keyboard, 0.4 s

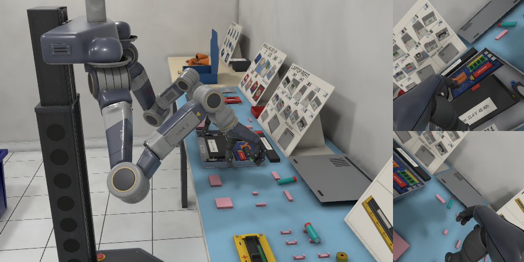R 137 507 1064, 1 100 0, 96 -1 27, 68, tips 15 5 124, 24 89 125, 6 88 125, -10 40 66, -22 39 59. L 79 553 1406, -1 100 1, -100 -1 -8, 94, tips 15 9 124, 23 -98 127, 6 -103 125, -10 -41 63, -22 -41 56. Base. Camera 620, 0 36 93, 100 0 0

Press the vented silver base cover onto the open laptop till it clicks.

L> r18 ring 0 0 3 little 1 1 2
